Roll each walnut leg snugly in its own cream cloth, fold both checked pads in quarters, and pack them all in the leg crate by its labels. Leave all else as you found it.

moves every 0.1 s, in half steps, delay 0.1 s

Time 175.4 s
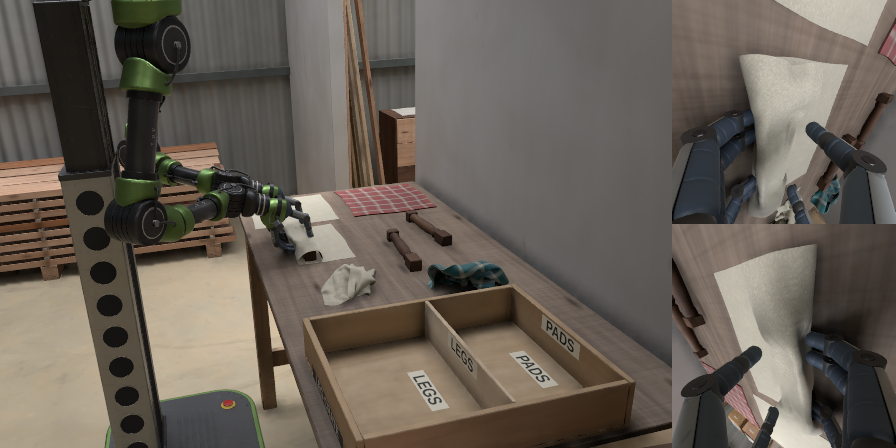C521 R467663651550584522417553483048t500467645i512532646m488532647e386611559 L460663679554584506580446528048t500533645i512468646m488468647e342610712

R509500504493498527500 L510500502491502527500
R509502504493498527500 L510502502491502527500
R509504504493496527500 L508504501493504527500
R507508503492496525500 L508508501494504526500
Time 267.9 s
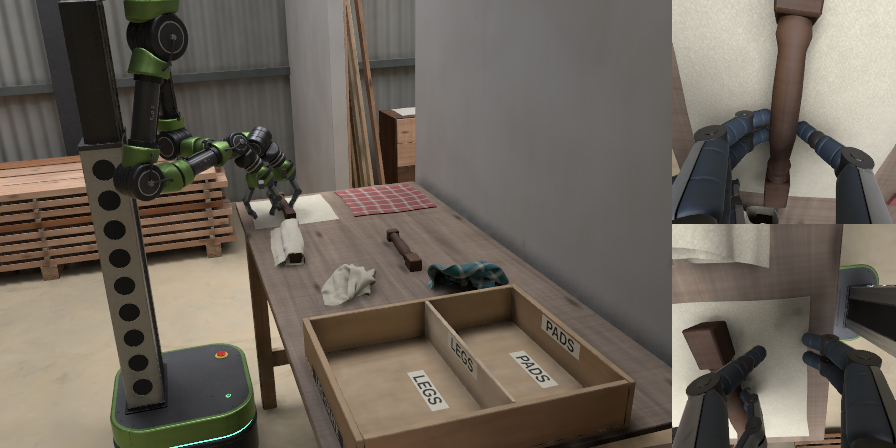C521 R434663714500600500403500474039t500472645i512528647m488528646e363612642 L449666740500600501596500526026t500521645i512478647m488478647e354617772

Lt500501500i500498500m500498500
Lt500502500i500497500m500497500
Lt500503500i500496500m500496500
Lt500505500i500495500m500496500
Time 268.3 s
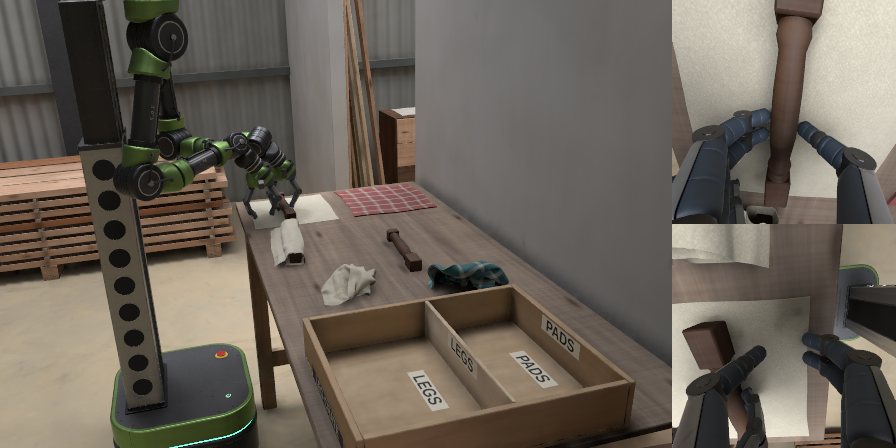C521 R434663714500600500403500474039t500472645i512528647m488528646e363612642 L449666740500600501596500526031t500524645i512476647m488476647e354617772

hold
Lt500503500i500498500
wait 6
Rt500501500i500499500m500499500 L497494501t500498500i500502500m500502500
Rt500507498i500495499m500495499 L497486501t500494499i500505499m500505499
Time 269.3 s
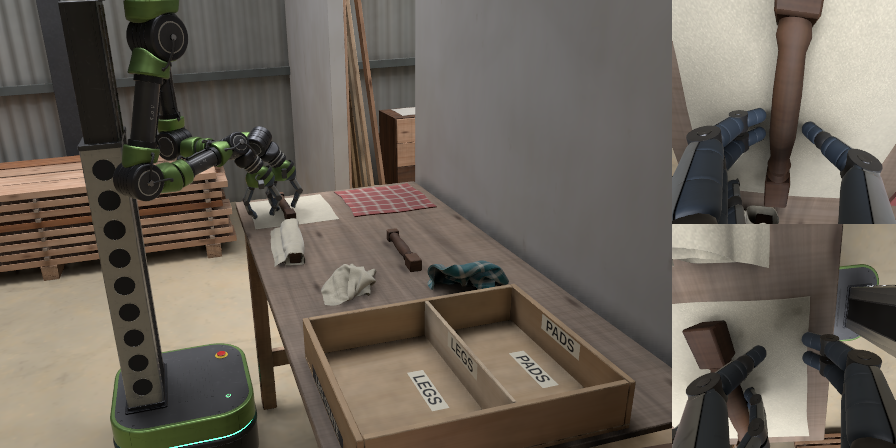C521 R434663714500600500403500474039t500472645i512528647m488528646e363612642 L449666740500600501596500526039t500529645i512472647m488472647e354617772

Rt500502500i500498500m500499500 L497476501t500498499i500502499m500502499
Rt500507498i500494499m500494499 L498468499t500501500i500499500m500499500
Rt500498501i500501500m500500501 L498464499i500498501
L495464502m500499501
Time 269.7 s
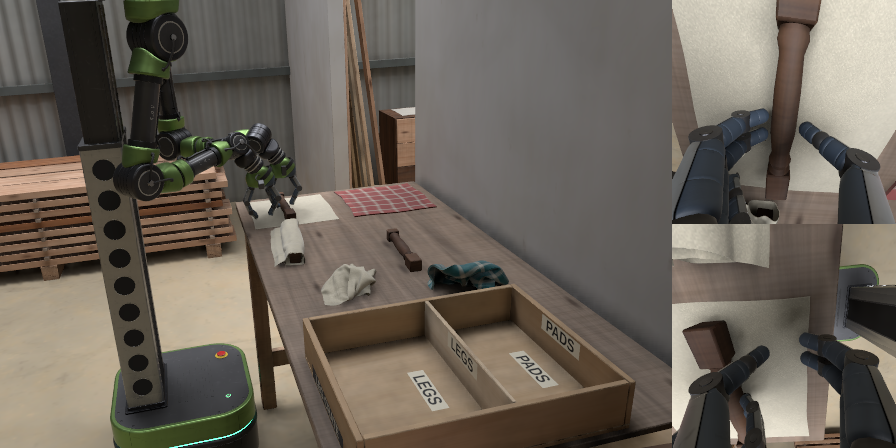C521 R434663714500600500403500474032t500476644i512524646m488525646e363612642 L449662740500600501596500527034t500526645i512475646m488475646e354617772

Ri500502501m500502501 L486468507
L476474516
L462480524
L453484531
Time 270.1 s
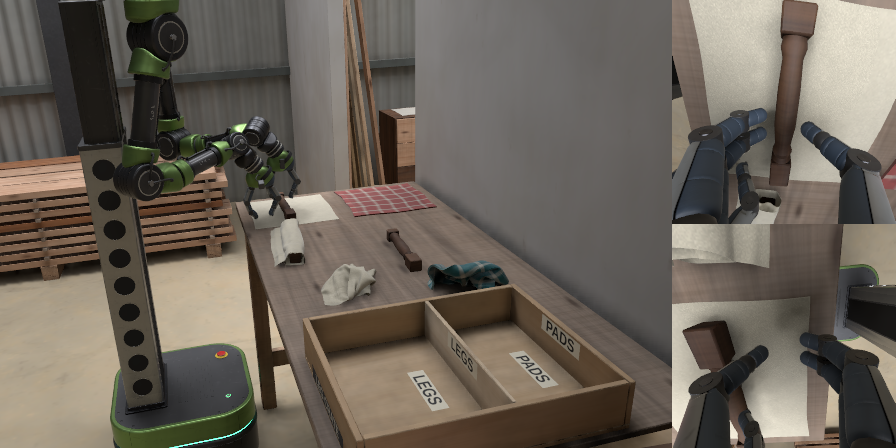C521 R434663714500600500403500474034t500474645i512526647m488525647e363612642 L447657741500600501596500526037t500527645i512473647m488474647e353617772

L448488533
L448494533
L449500531
L450506527
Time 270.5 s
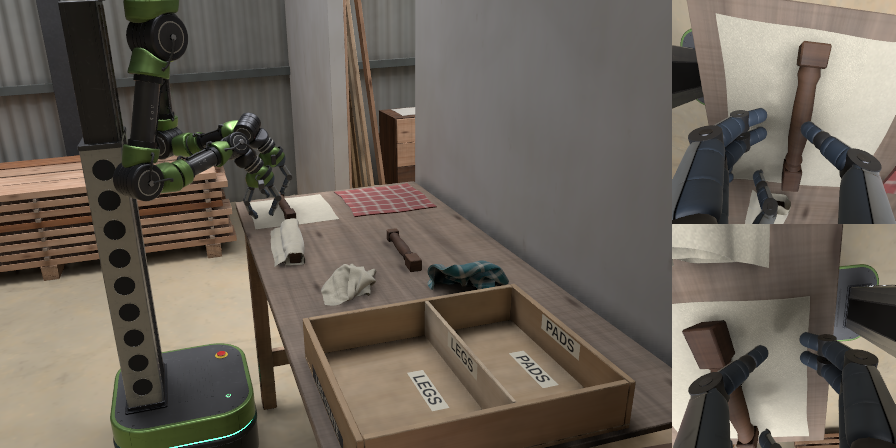C521 R433663714500600500403500474034t500474645i512525647m488525647e363612642 L439655746500600500596500527037t500527645i512473647m488474647e345616776

R498502499 L449512525
R497504501 L450516523
R497508501 L452522522
R497512501 L457526521
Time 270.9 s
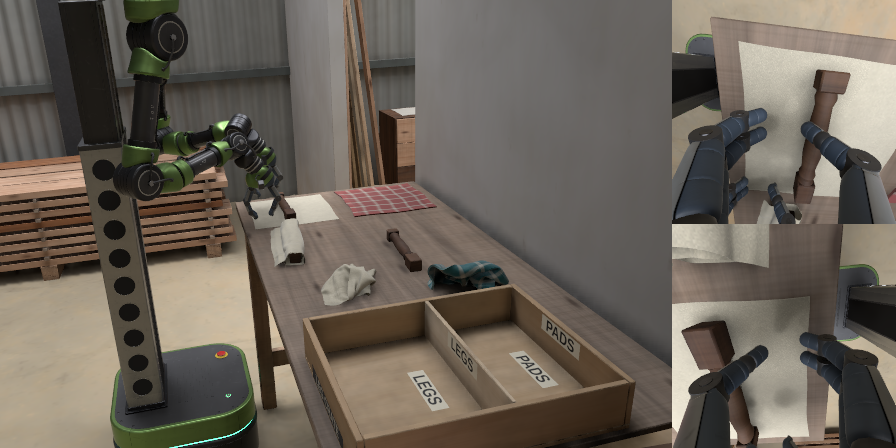C521 R433663714500600500403500474034t500474645i512525647m488525647e362612642 L431657751500600501596500526037t500527645i512473647m488474647e336615779

R498514499 L465530518
R498514499 L471534514
R498514499 L479534509
R500514500 L484532507
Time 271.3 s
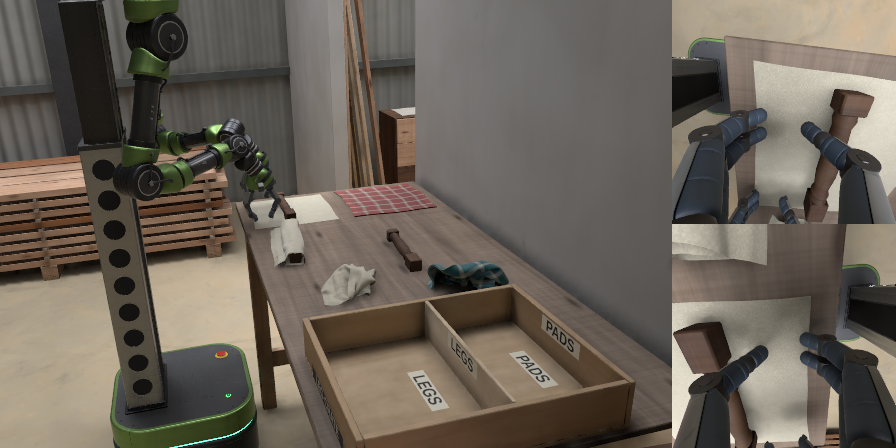C521 R433665714500600500403500474034t500474645i512525647m488525647e363612641 L425662754500600500596500527037t500527645i512473647m488474647e328613782

R499512502 L491526505
R499508502 L494522504
hold
R498502499 L498506499
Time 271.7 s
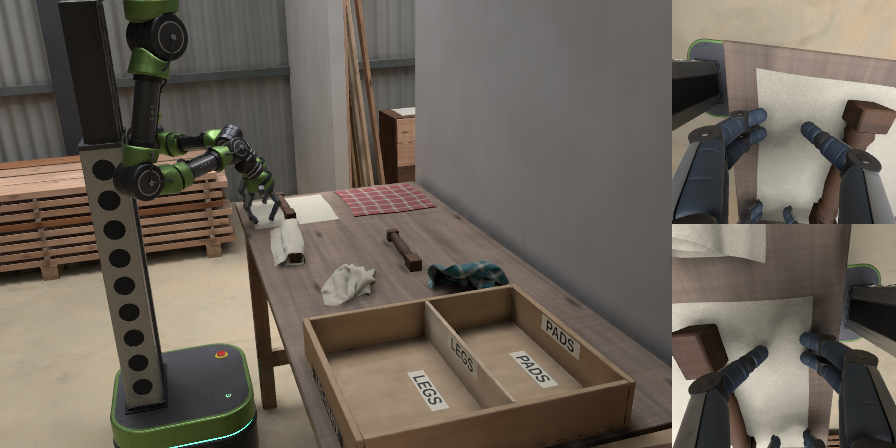C521 R433667714500600500403500474034t500474645i512525647m488525647e363612642 L423666755500600501596500527037t500527645i512473647m488474647e326612783

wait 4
R500502500 L498502499
L498504499
Ri500501500 L498506499
R498504499m500501500
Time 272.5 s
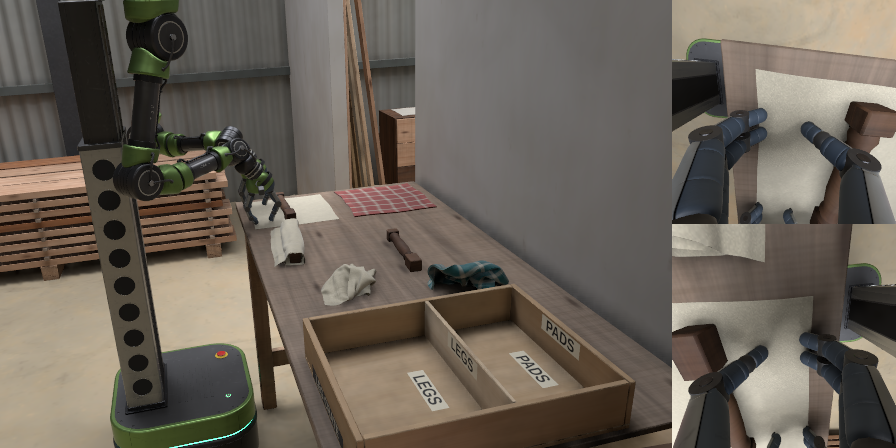C521 R433667714500600500403500474034t500474645i512525647m488525647e363612642 L423667755500600501596500526036t500527645i512474647m488474647e326612783

Lm500499500
Ri500501500 L500504500
R500502500
Li500500499m500498500
hold
Rm500502500
Li500500501
Rt500504500i500497500m500497500 Lt500497501i500503501m500502501
Ri500496500 Lt500496501m500503501
Rt500504500m500496500 Lt500496500i500505500m500504500
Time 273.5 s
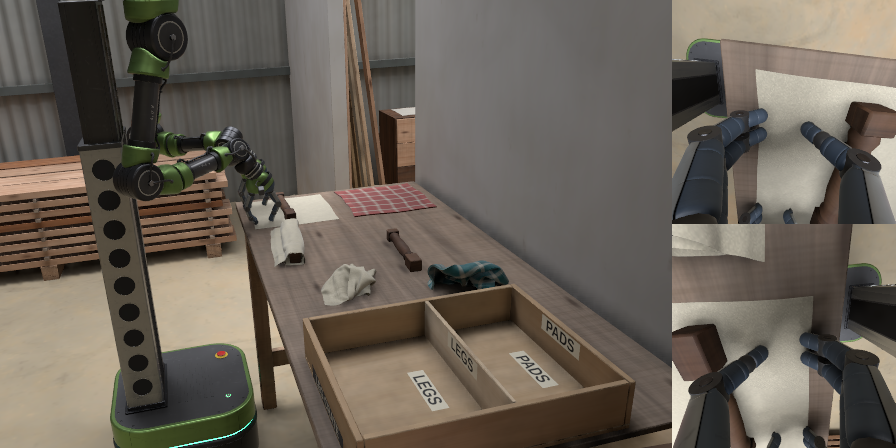C521 R433668714500600500403500474034t500474645i512525646m488525646e363612642 L423668755500600500596500526036t500527645i512474646m488474646e326612783

Rt500505500i500496500m500496500 Lt500494500i500505500m500505500
R497504501i500496500m500496500 Lt500494500i500505500m500505500
Rt500505500i500496500m500496500 L498504499i500505500m500504500
R498502499t500505500i500496500m500496500 Lt500495500i500505500m500505500
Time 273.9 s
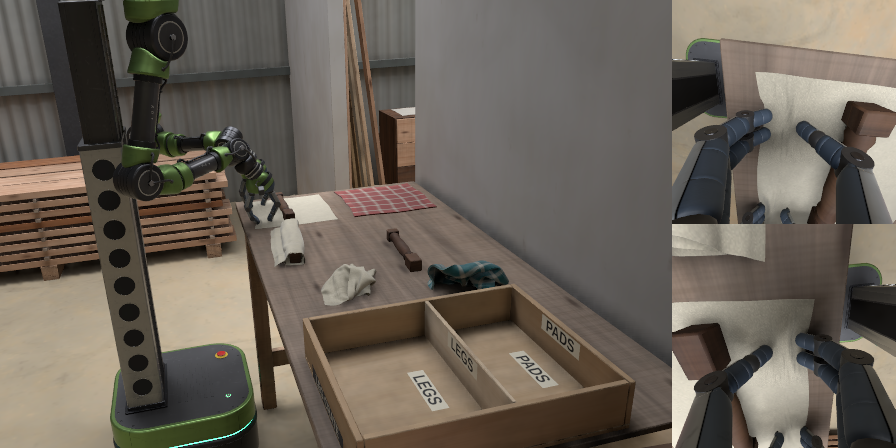C521 R433668714501600500403501474024t500479645i512520646m488520646e363612642 L423667755500600501596500526025t500521646i512480647m488479646e326612783

Ri500496500m500496500 Lt500495500i500505500m500505500
Rt500504500i500496500m500496500 Lt500495500i500505500
R498504499t500504500i500496500m500496500 Lt500495500i500505500m500504500
Rt500504500i500496500m500496500 Lt500495500i500505500m500504500
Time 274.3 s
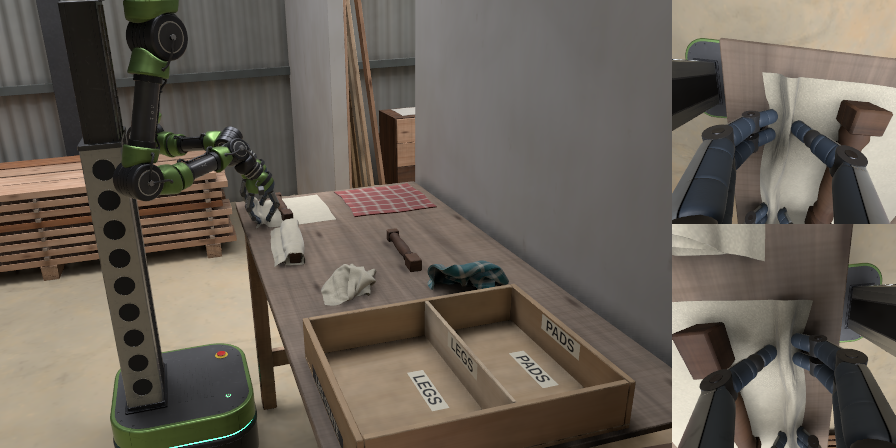C521 R433668714501600500403501474015t500484645i512516646m488516646e363612641 L423667755500600501596499526014t500516646i512485646m488484646e326612783

Rt500504500i500496500m500496500 Lt500495500i500505500m500504500
R498502499t500504500i500496500m500496500 Lt500495500i500505500m500504500
Rt500504500i500496500m500496500 Lt500495500i500505500m500504500
Rt500504500i500496500m500496500 Lt500495500i500505500m500504500
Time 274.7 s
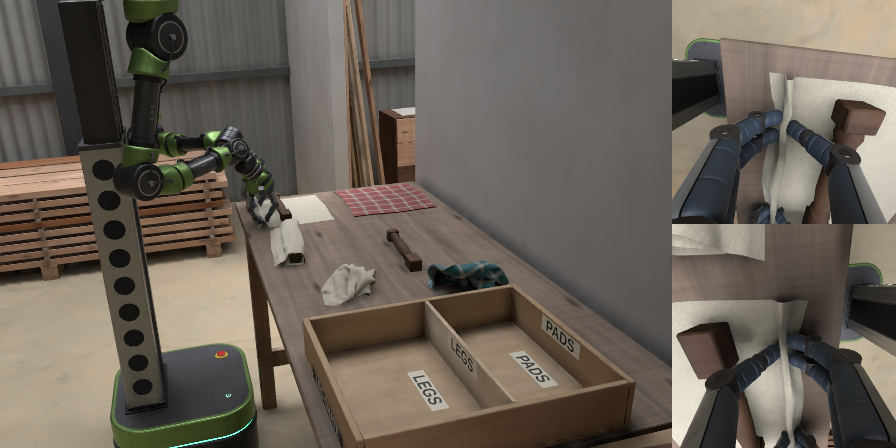C521 R433668714501600500403501474005t500489645i512511646m488511646e363612641 L423668755500600501596499526003t500510645i512491647m488489646e326612783

Rt500504500i500496500m500496500 Lt500495500i500505500m500504500
Rt500504500i500496500m500496500 Lt500499500i500506500m500505500
R498504499t500504500i500496500m500496500 Li500504500m500505500
Rt500504500i500496500m500495500 Lt500500499i500501499m500506499
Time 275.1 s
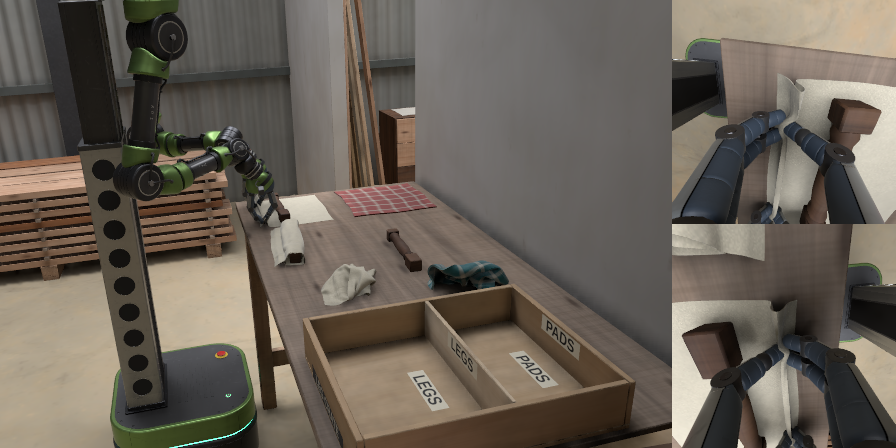C521 R433668714501600500403501474000t500493645i512507646m488508647e363612641 L423667755500600501596499526000t500507646i512493648m488492647e326612783

R500504500t500499500i500495500m500494500 Lm500507499
R500504500i500494500m500496500 Lt500496499i500504499m500503499
Rt500504498i500497498m500497498 L499504502t500493498i500507498m500504498
R501502498t500509497i500496497m500495497 Lt500490496i500509497m500506497
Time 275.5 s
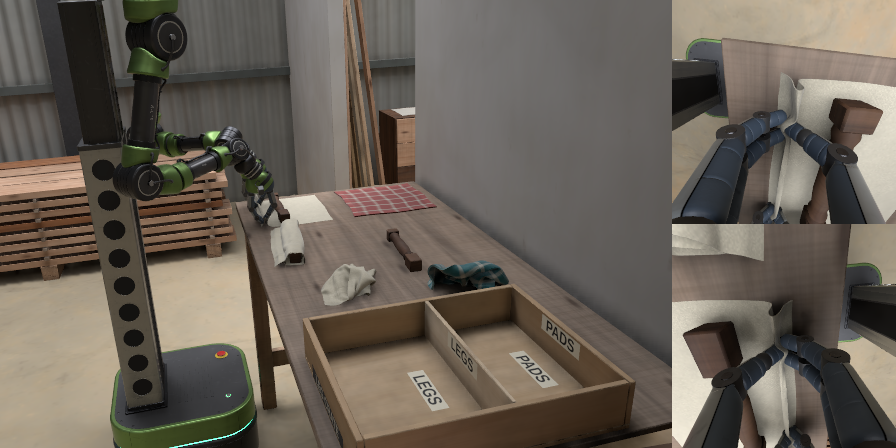C521 R433667714500600501403501474000t500491646i512504647m488505648e363612641 L423667755500600501596500526000t500509646i512494647m488495647e326612783

Rt500510496i500496497m500495497 Lm500506497
R500502500
L498504499t500492496i500507497
Rt500508497
R499504502 Lt500492497
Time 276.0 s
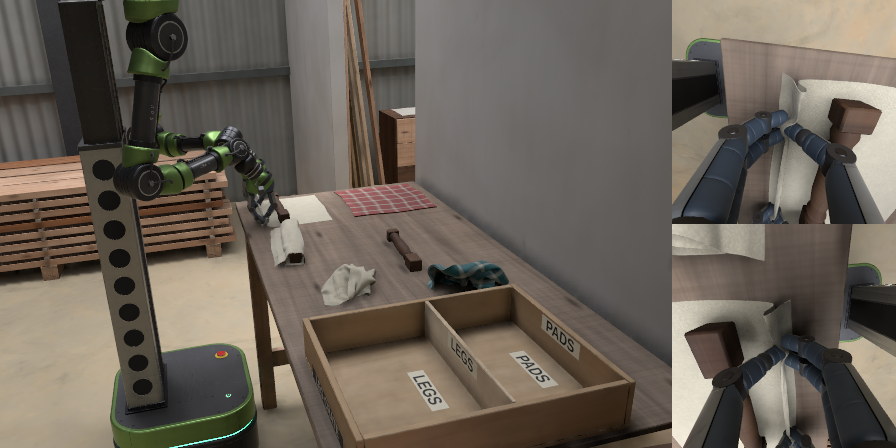C521 R433667714500600500403500474000t500493645i512505647m488506647e363612642 L423667755500600501596500526000t500508646i512496647m488495647e326612783

L501504498
Lm500505498
R497502501 L499504497
R499502504 L499504497
L499504497
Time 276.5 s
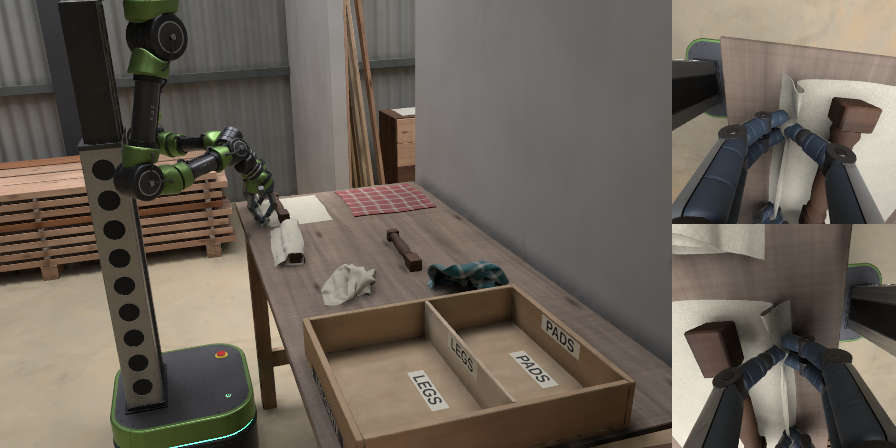C521 R433667714500600500403500474000t500493646i512506647m488506647e363612642 L423667754500600501596499526000t500508646i512496647m488495647e327612783

hold
R499504502
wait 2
R499500502 L498502499
R499496502499500502500 L501498498499500502500
R501490503499500504500 L503492499499500504500
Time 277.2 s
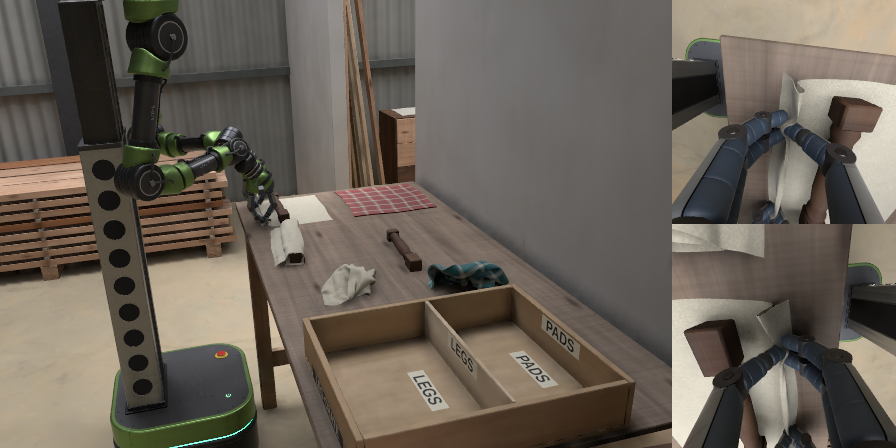C521 R433667715500600500403500474000t500493646i512506647m488506647e363612642 L423667754500600501596499526000t500508646i512496647m488495647e327612783

R504484501498500506500 L504484500498500506500
R509480504499500508500 L510478502496500509500
R516478504497500512500 L514476503496500511500
R521476506497500514500 L520476504497500514500
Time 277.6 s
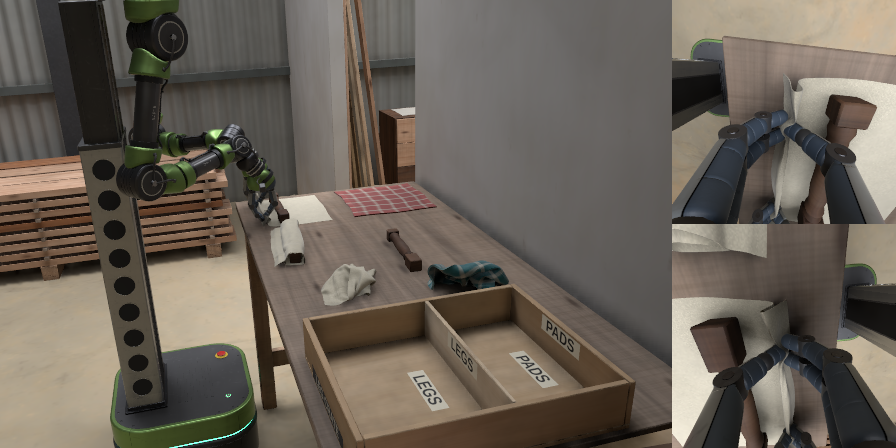C521 R434665715497600499403497474000t500494646i512506647m488506647e364613644 L424666754497600500596503526000t500507646i512496647m488495647e328613782

R525476508497500514500 L522478504497500514500
R525476508496500516500 L524478505496500516500
R523478507496500516500 L524478505496500516500
R523480507496500516500 L524480505496500516500
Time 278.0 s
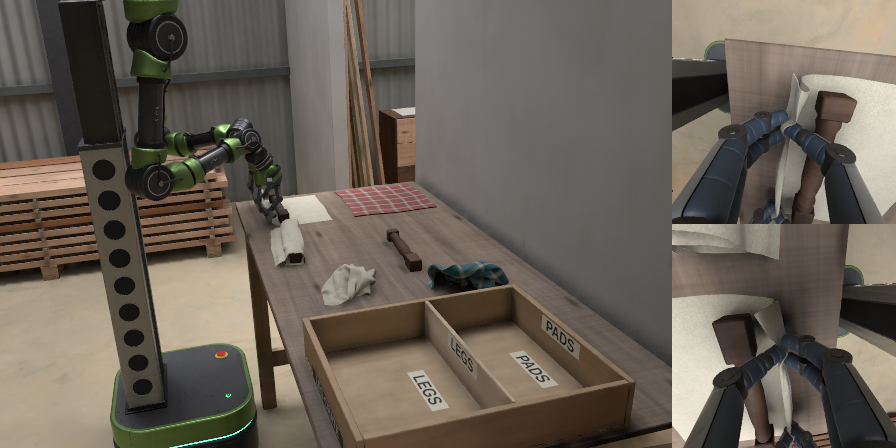C521 R437662716489599498404489474000t500494646i512506647m488506647e368615651 L427662755489599497596511526000t500507646i512496647m488495647e335615778

R523482507495500513500 L524482505496500516500
R523484507495500513500 L523486507496500516500
R521488506496500516500 L521488506497500514500
R521490506496500516500 L521490506497500514500
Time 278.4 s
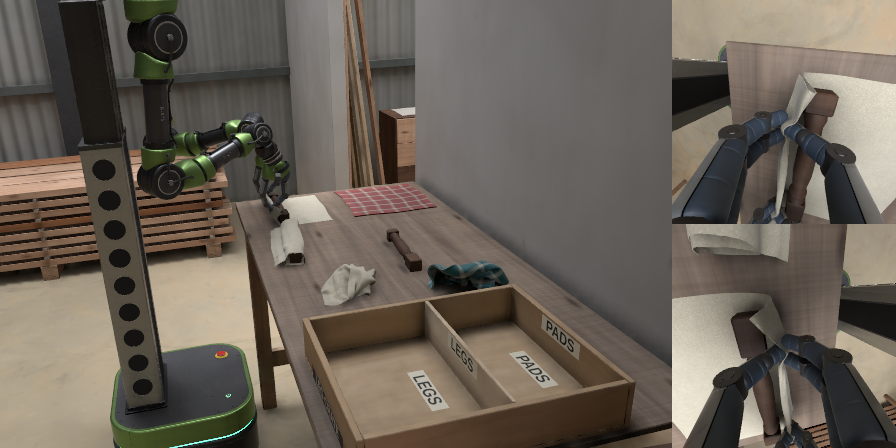C521 R441659718481598495405480475000t500494646i512506647m488506647e373616658 L431659756480598495594521526000t500507646i512496647m488495647e343616774

R521492506496500516500 L521492506497500514500
R522496504497500514500 L522494504497500514500
R522498504497500514500 L519498506496500516500
R520500504497500514500 L517500505497500514500
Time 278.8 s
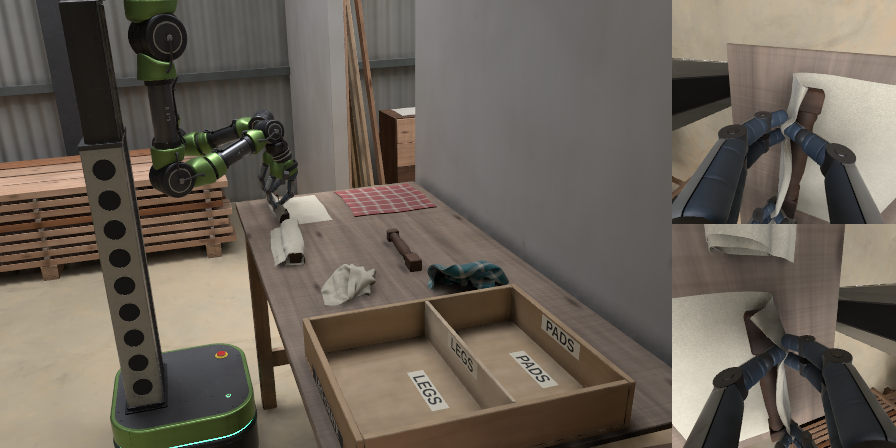C521 R445657719472596493408471475000t500494646i512506647m488506647e380617664 L435657757472596493592529525000t500507646i512496647m488495647e351617772

R516500504497500512500 L517500505497500512500
R512500503497500507500 L512500503
R507500503498500506500 L508500501498500506500
L504500501
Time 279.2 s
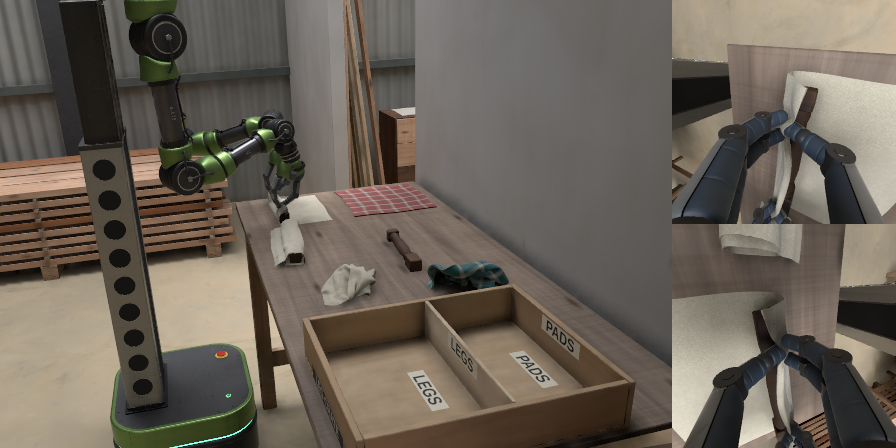C521 R448657719465593491410464476000t500494646i512506647m488506647e385617668 L438658758465593491590536525000t500507646i512496647m488495647e358617771

hold
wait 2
Lt500493497
Rt500503498i500498498m500498498 Lt500497498i500502498m500501498
Rt500494499i500506499m500506499 Lt500505499i500493499m500493499
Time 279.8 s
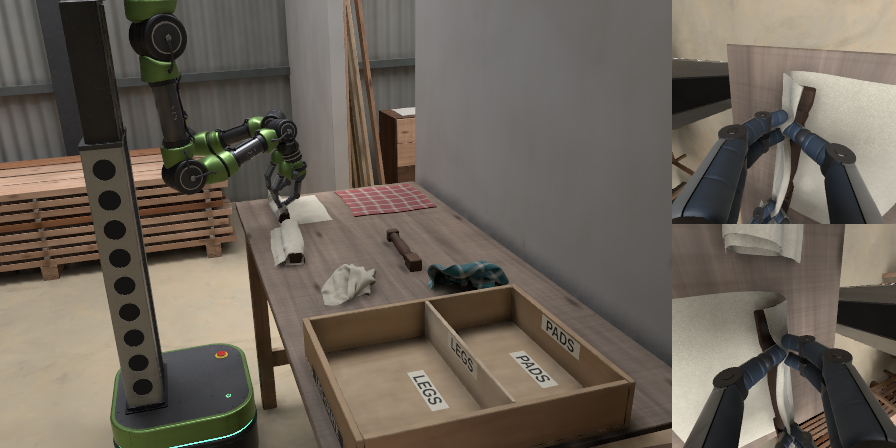C521 R448657719464593490410463476000t500494646i512506647m488506647e386617669 L439658758464593490589537525000t500507646i512496647m488495647e359617771

Rt500488500i500511500m500511500 Lt500511500i500487500m500488500
Rt500487501i500512501m500512501 Lt500512501i500487500m500488501
Rt500492501i500508501m500508501
Lt500503500i500496500m500497500
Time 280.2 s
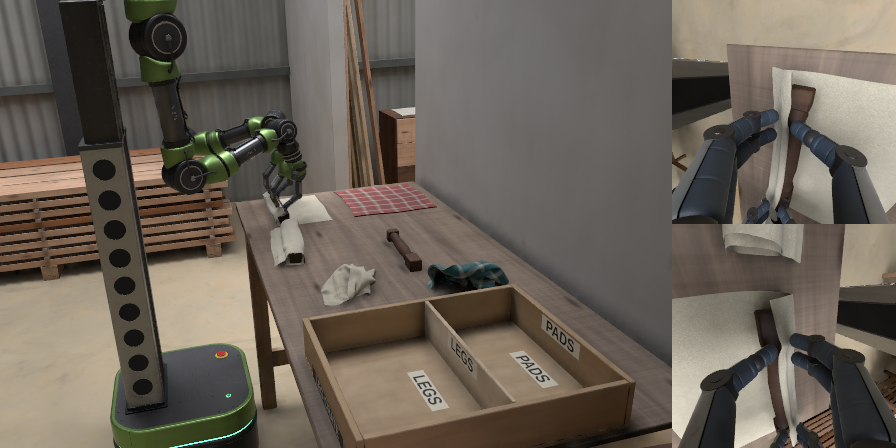C521 R448657720464593490410463476017t500482645i512516647m488516647e386617669 L439658758464593490589537525017t500518646i512484647m488484647e359617771

Li500499500
hold
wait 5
R501496498501500498500t500492500i500508500m500507500 L500496500501500498500t500508500i500492500m500492500
R505492498501500496500 L502492501501500496500
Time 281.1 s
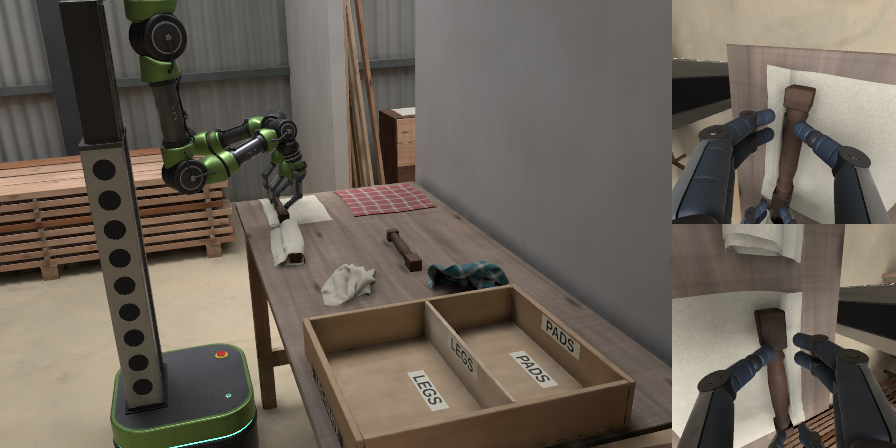C521 R448657719464593490410463476020t500481646i512518647m488518647e386617669 L439658758464593490589537525020t500519646i512482647m488482646e359617771

R510486496503500493500 L506486502501500492500
R515482495503500488500 L511482504503500488500
R521482496504500484500 L517482507504500484500
R527484498505500483500 L523484507505500483500
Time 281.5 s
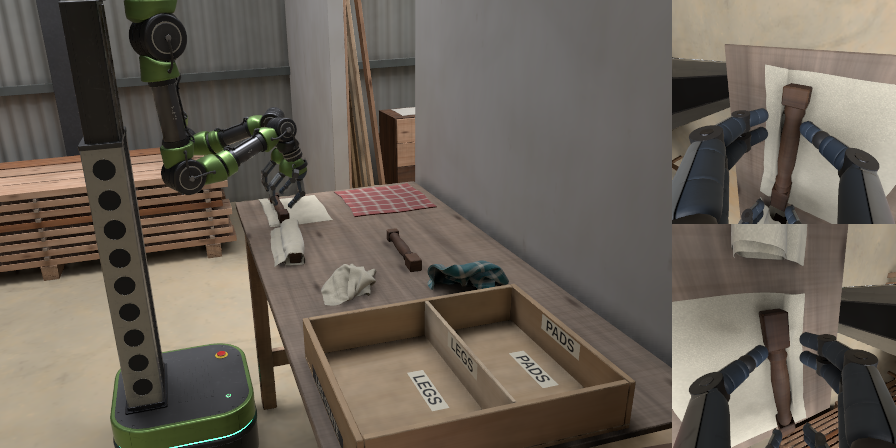C521 R450656719467594491409466476035t500473646i512526647m488525647e385617668 L440656758467594491591534525035t500527646i512474647m488475647e359617771

R532490500505500483500 L531490508505500483500
R537496504505500483500 L537496510504500484500
R542500508504500484500 L542500513504500484500
R545502512504500484500 L546502514504500484500
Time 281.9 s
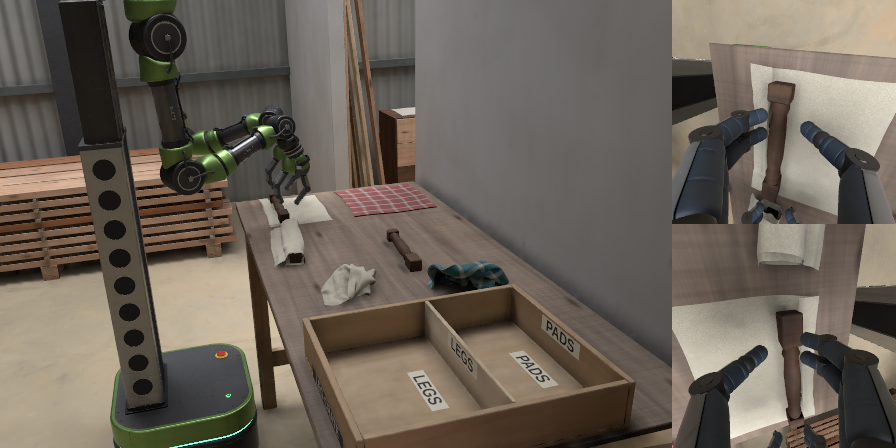C521 R456654719476597494406476475035t500473646i512526647m488525647e385617668 L445654760476597494594524526036t500527646i512474647m488474647e359617771

R546502514504500484500 L547502512504500484500
R546504514504500484500 L547504512504500484500
R543506515504500484500 L547506512504500484500
R542508515504500484500 L545506512505500483500
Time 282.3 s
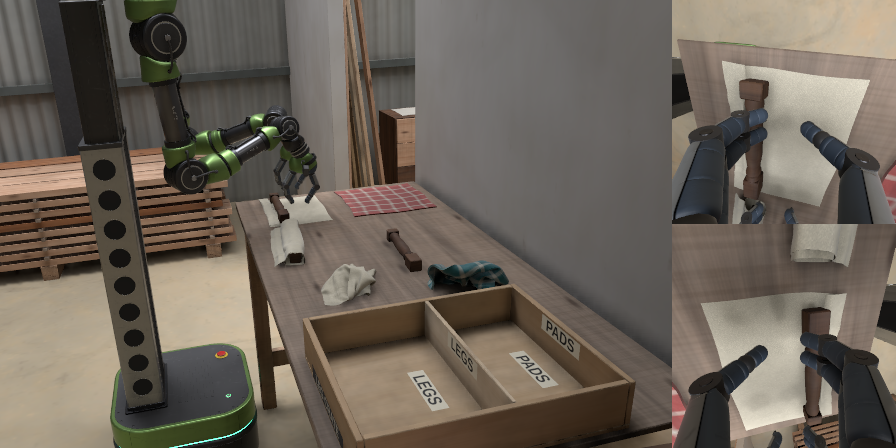C521 R464655721485599496405485475035t500473646i512526647m488525647e387617670 L453655762485599496595516526036t500527646i512474647m488474647e361616771

R540510512504500484500 L541510510504500484500
R539514511503500486500 L539514511503500486500
R537522510503500488500 L537522510504500489500
R535528510502500490500 L535528510504500491500
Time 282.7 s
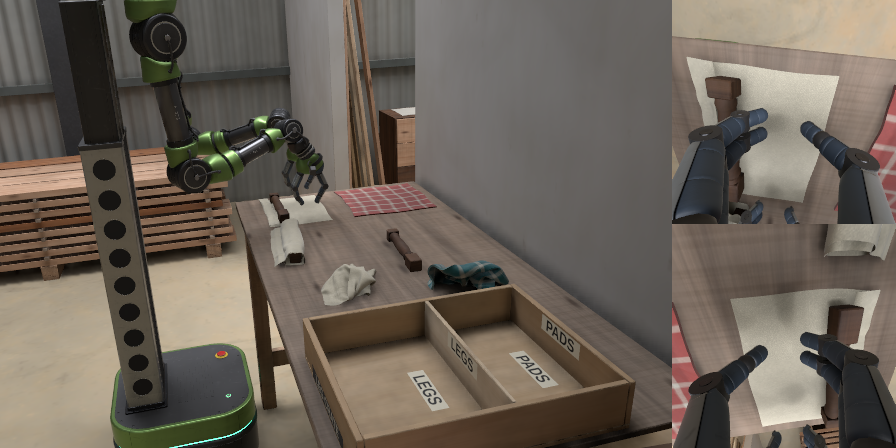C521 R471657724493600498404493474035t500473646i512526647m488525647e389616671 L461657764493600498596507526036t500527646i512474647m488474647e363616771

R529534507502500490500 L529534507504500491500
R522536504504500491500 L523536507501500492500
R514536503 L516536504500500494500
R507532503 L507532503
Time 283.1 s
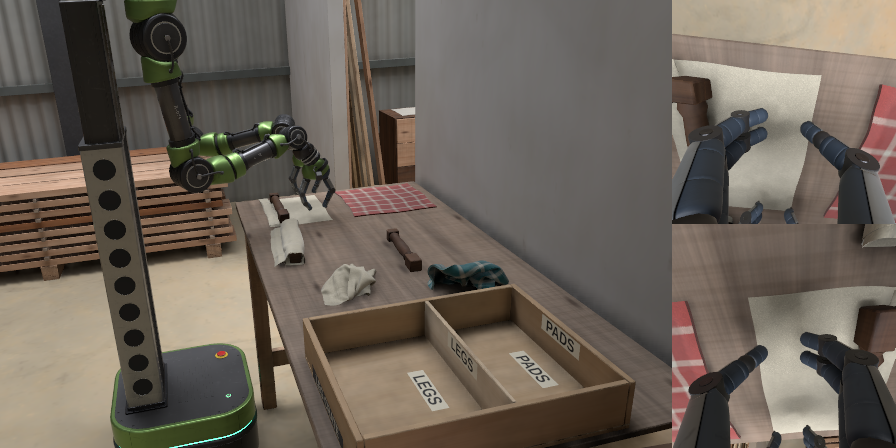C521 R477662725498600500403498474035t500473646i512526647m488525647e390616672 L467662766498600500596502526036t500527646i512474647m488474647e365616771

R504524501 L504526501
R502518501 L500518500
L500512500
hold
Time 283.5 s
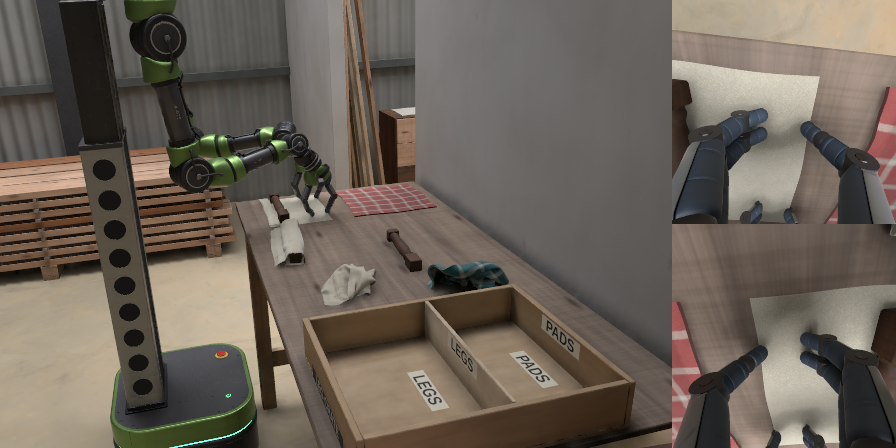C521 R478667726500600500403500474035t500473646i512526647m488525647e390616672 L468667766500600500596500526036t500527646i512474647m488474647e365616771

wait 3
R498502499 L498502499
hold
R498504499i500499500m500501500 L498504499
hold
Ri500500499
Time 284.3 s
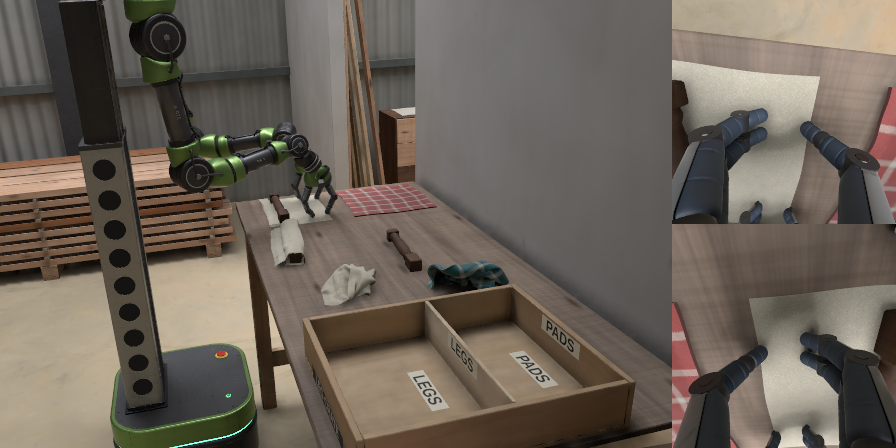C521 R478667726500600501403500474035t500473646i512526647m488525647e390616672 L468668766500600500596500526036t500527645i512474646m488474646e365616771

Rm500502500
hold
R498502499 Li500501500
Ri500500501
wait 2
Rt500505500i500496500m500496500 Lt500495500i500505500m500505500
R497502501i500495500
R497504501t500505500m500495500 Lt500495500
Rt500505500i500495500m500495500 L496504499t500495500i500504500m500504500
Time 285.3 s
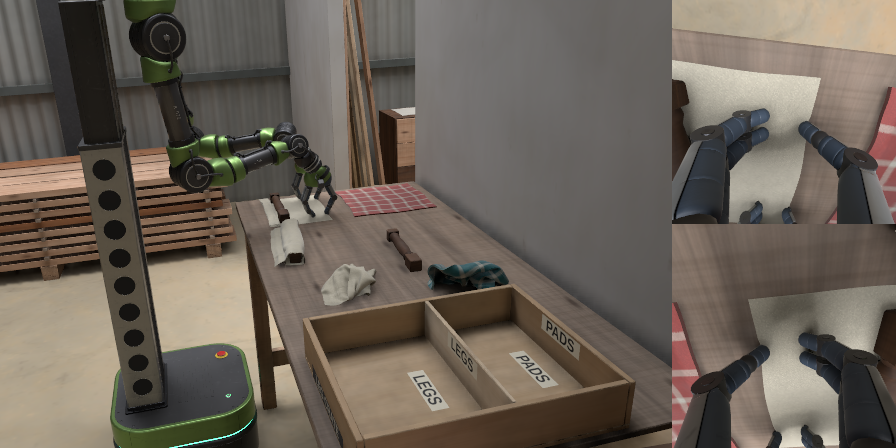C521 R478667726500600501403500474030t500477646i512523646m488523646e390616672 L468668766500600500596500526030t500524645i512477646m488477646e366616771

Rt500505500i500496500m500495500 Lt500495500i500504500m500504500
Rt500505500i500496500m500495500 Lt500495500i500504500m500504500
R498502499t500505500i500496500m500495500 Lt500495500i500504500m500504500
Rt500505500i500496500m500495500 Lt500495500i500504500m500504500
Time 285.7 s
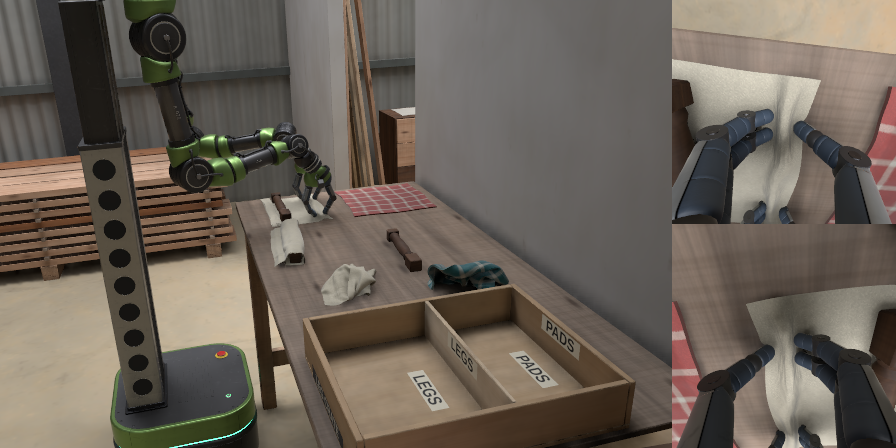C521 R478668726500600501403500474020t500482645i512519646m488518646e390616672 L468668766500600500596500526020t500519645i512481646m488481646e365616771

R498504499t500505500i500496500m500495500 Lt500495500i500504500m500504500
Rt500505500i500496500m500495500 Lt500495500i500504500m500504500
Rt500505500i500496500m500495500 Lt500496500i500504500m500504500
Rt500505500i500496500m500495500 Lt500496500i500504500m500504500
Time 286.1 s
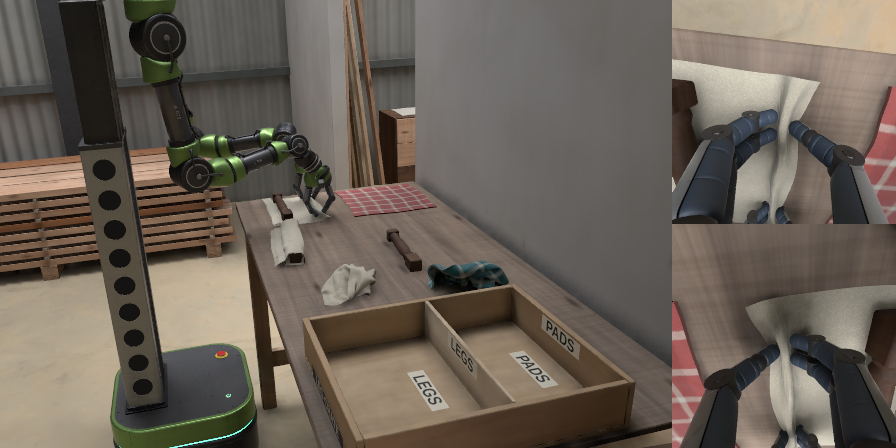C521 R478668726500600501403500474009t500487645i512514646m488513647e390616672 L468668766500600500596500526011t500513645i512485646m488486646e365616771

Rt500505500i500496500m500495500 L498506499t500496500i500504500m500504500
Rt500505500i500496500m500495500 Lt500496500i500504500m500504500
Rt500505500i500496500m500495500 L498504499t500496500i500504500m500504500
Rt500505500i500495500m500494500 Lt500496500i500504500m500504500
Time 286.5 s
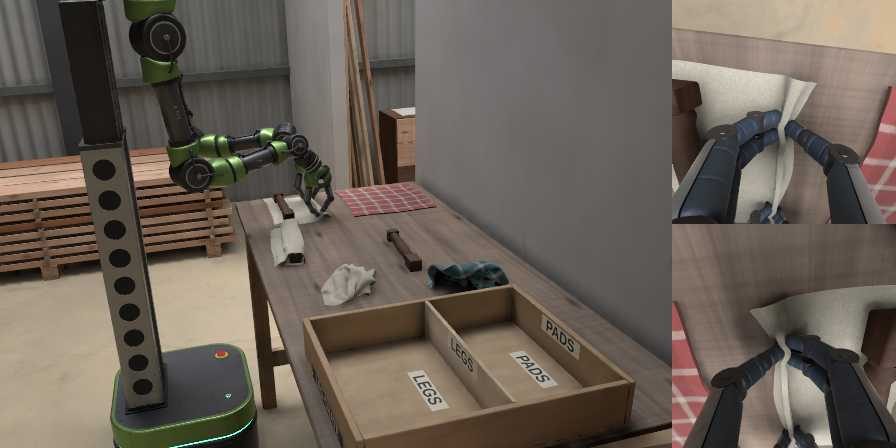C521 R478667726500600501403500474000t500493646i512510646m488509647e390616672 L468668766500600500596500526002t500508645i512490646m488490646e366616771

Rt500501499i500495500m500498499 Lt500496500i500504500m500504500
R496504499t500501499i500494500m500499499 Lt500495500i500505500m500505500
Ri500494500 Lt500499500i500505500m500506500
Ri500494499 Lt500500499i500506499m500504499
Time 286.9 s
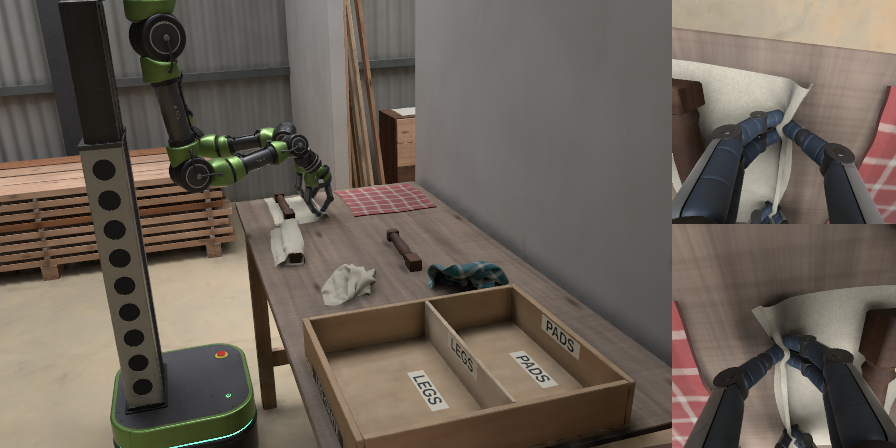C521 R478667726500600501403500474000t500493646i512506647m488508647e390616672 L468667766500600500596500526000t500507646i512492647m488492647e366616771

Rt500505498i500497498m500496498 L496506500i500507499m500501499
Rt500508496i500495497m500493497 Lt500495498i500503498m500504498
R500502500t500509496 L497504501t500491497i500504498m500506498
Rm500494498 Lt500490496i500505497m500507497
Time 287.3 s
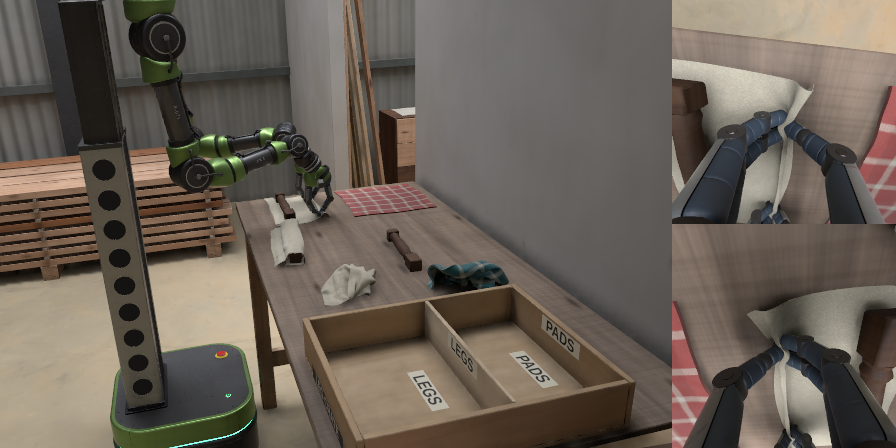C521 R478667726500600501403500474000t500493646i512505647m488507646e390616672 L468667766500600500596500526000t500508646i512495647m488493647e366616771

R498502499 L496502499
R498504499
R497504501 L496504499t500492497
L499504497
hold
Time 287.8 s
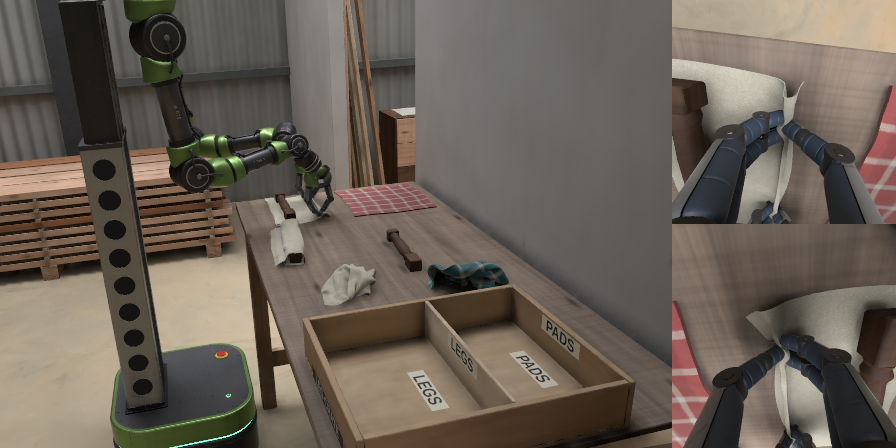C521 R478667726500600500403500474000t500493645i512505647m488507647e390616672 L468667766500600500596500526000t500506646i512494647m488493647e365616771

R497502501
R497504503 L499504497
hold
L497504497
hold
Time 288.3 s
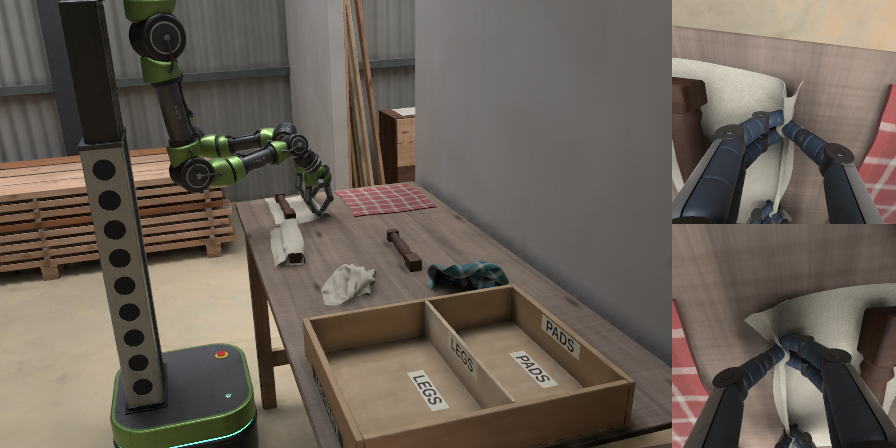C521 R478667726500600500403500474000t500493645i512505647m488507646e391616672 L468667765500600500596500526000t500506646i512494647m488493647e366616771

hold
L499504497500500500500
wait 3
R498500499500500500500 L496502499
R498496499 L496498499
R496490499 L494492498501500498500
R494484498501500498500 L494484498
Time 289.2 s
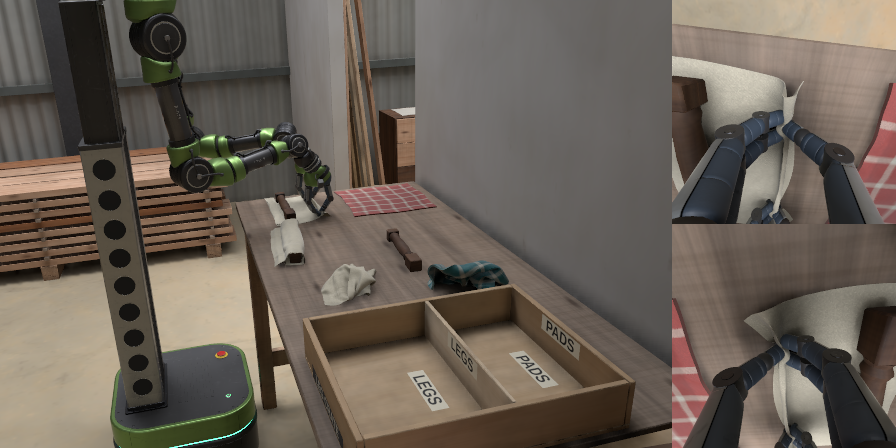C521 R478667726500600500403500474000t500494645i512505647m488507646e390616672 L468667765500600500596500526000t500506646i512494647m488493647e366616770

R491478496501500496500 L493478497501500496500
R488472497500500494500 L491474496501500496500
R484470496501500492500 L485470494501500492500
R481468494501500492500 L481468493502500490500
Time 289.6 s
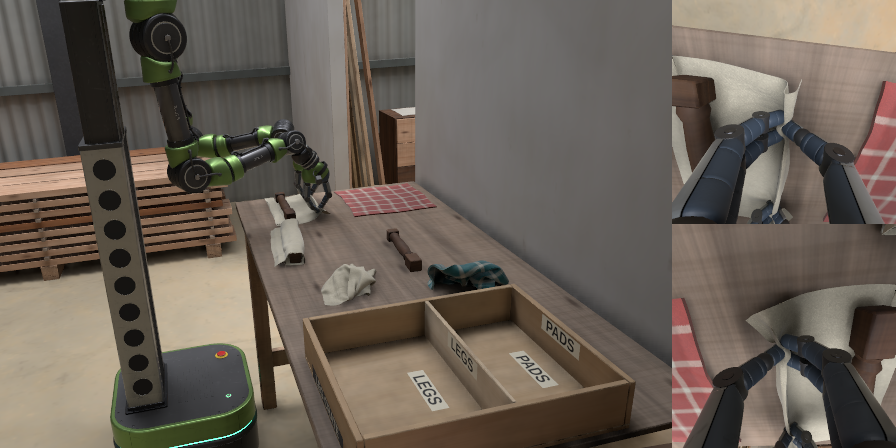C521 R477664726502600501403503474000t500494645i512505647m488507646e389616671 L467664765502600501596498526000t500506646i512494647m488493647e364616771

R474470494504500491500 L475468492502500490500
R470470494504500491500 L471470493504500491500
R468472494503500488500 L467472491504500491500
R467472491503500488500 L465474490503500488500
